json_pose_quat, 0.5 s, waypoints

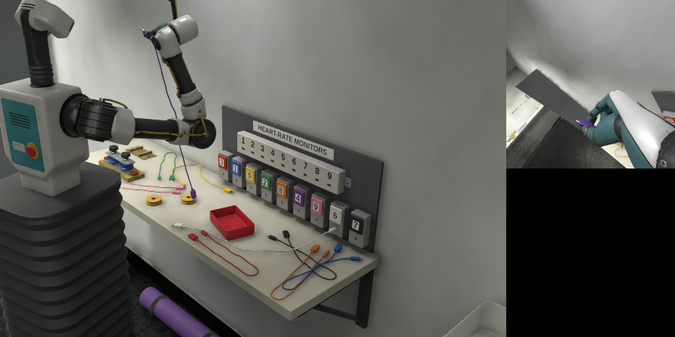R 389 -63 1501, -13 96 -26, 99 11 -8, 0, tips 16 38 124, 16 58 125, 7 45 63, -10 43 56, -22 41 51. Base. Camera -1004 -1273 1829, 79 46 -41, 51 -86 1
{"arm": {"position": [0.389, -0.063, 1.501], "rotation": [0.473, -0.549, -0.575, -0.379], "gripper": 0.000, "thumb": [0.016, 0.038, 0.124], "index": [0.016, 0.058, 0.125], "middle": [0.007, 0.045, 0.063], "ring": [-0.010, 0.043, 0.056], "little": [-0.022, 0.041, 0.051]}, "base": [0.000, 0.000, 0.000]}

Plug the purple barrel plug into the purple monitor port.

{"arm": {"position": [0.361, -0.031, 1.476], "rotation": [0.547, -0.509, -0.596, -0.293], "thumb": [0.021, 0.067, 0.110], "index": [0.022, 0.029, 0.110], "middle": [0.007, 0.044, 0.063], "ring": [-0.010, 0.043, 0.055], "little": [-0.021, 0.041, 0.051]}}
